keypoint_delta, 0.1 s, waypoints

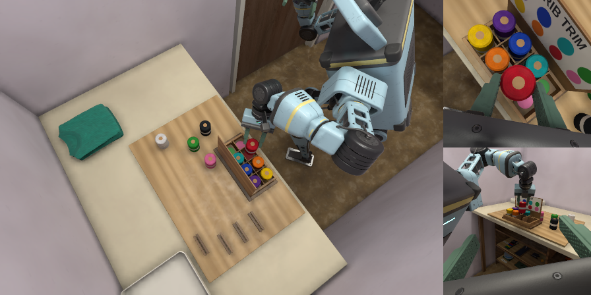R 317 808 873, -26 -2 -96, -92 -28 26, 110. L 127 897 338, -12 87 -48, -97 0 24, 44. Base. Camera 1051, 1 94 33, 100 -1 0

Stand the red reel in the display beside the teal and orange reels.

R500500500500500500500499500 L498535499511501497492500502 B500500500
